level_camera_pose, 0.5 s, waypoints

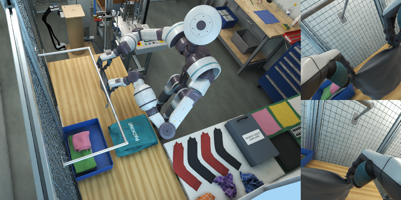R -135 1364 1160, -23 94 -25, -96 -27 -11, 0, tips 19 46 153, 30 61 154, 6 64 155. L -53 1374 957, -26 96 -6, 93 27 23, 0, tips 23 -47 153, 31 -66 156, 6 -62 153. Base. Camera 1669, 16 82 55, 98 -19 0
R466841540477594475404473489000t500500500i500500500m500500500 L487843489474596494593527523000t500500500i500500500m500500500 B500500500

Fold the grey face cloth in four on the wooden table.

Rt506533486i498480491m501488494 Lt503467486i497525488m501506497
